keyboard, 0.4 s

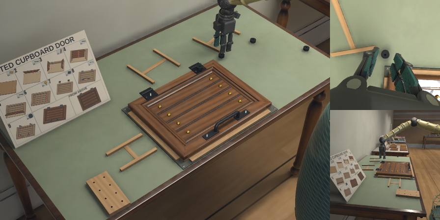R 263 1300 1718, 0 100 0, 42 0 -91, 42. Base. Camera 1361, 1 70 71, 100 -1 0

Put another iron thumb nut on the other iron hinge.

> f2
